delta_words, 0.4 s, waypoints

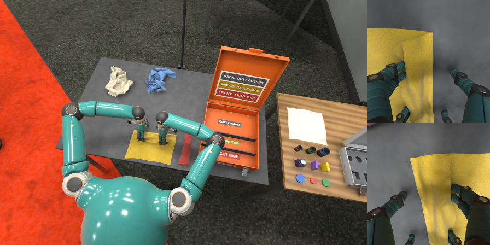R -68 1104 476, 1 100 0, -19 0 -98, 88, tips 0 -52 146, 12 52 147, -12 52 146. L -197 1103 501, 1 100 0, 18 0 98, 88, tips 0 53 146, 12 -52 146, -12 -53 146. Base. Camera 1124, 4 89 46, 100 -5 0

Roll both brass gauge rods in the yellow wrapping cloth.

R right 3 away 14 tipaway 0 close 1t500500500i500500500m500500500 L right 3 away 14 tipaway 0 close 1t500500500i500500501m500501500 B500500500
